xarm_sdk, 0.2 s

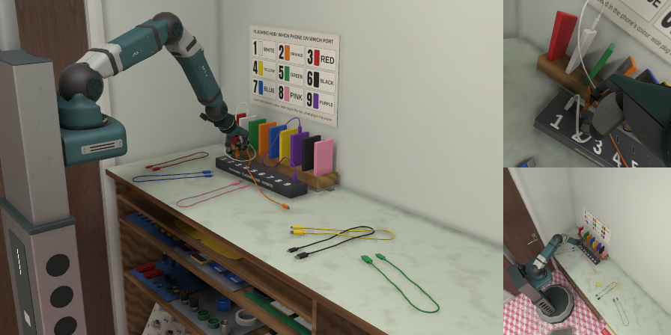R 698 201 61, 5 20 -98, 100 2 5, 5, tips 18 33 107, 18 59 108, 6 45 62. Base. Camera -550 -1573 732, 56 76 -32, 80 -60 -1
arm.set_servo_cartesian([697.7, 201.1, 61.0, 177.0, -11.5, 92.0])
arm.set_gripper_position(41)
arm.move_thumb(18.1, 32.6, 106.7)
arm.move_index(18.4, 59.2, 108.4)
arm.move_middle(6.3, 45.3, 62.2)
base.move(0.0, 0.0, 0.0)

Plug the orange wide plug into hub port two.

arm.set_servo_cartesian([698.1, 196.4, 56.8, 176.9, -11.2, 92.0])
arm.set_gripper_position(0)
arm.move_thumb(18.0, 39.6, 103.7)
arm.move_index(19.5, 52.3, 105.4)
arm.move_middle(6.3, 45.3, 62.1)
